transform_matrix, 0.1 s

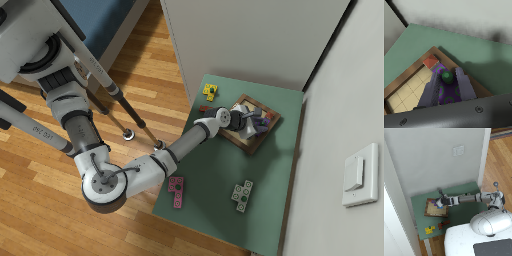R 789 223 823, 56 49 -67, 66 -75 0, 29. Camera 810 -165 1577, -30 33 -90, 89 44 -13
matrix: 0.505 0.659 0.557 0.789 0.446 -0.752 0.486 0.223 0.739 0.002 -0.674 0.823; gripper: 0.029

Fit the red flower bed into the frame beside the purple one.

matrix: 0.513 0.646 0.565 0.785 0.437 -0.763 0.476 0.223 0.739 0.003 -0.673 0.850; gripper: 0.040
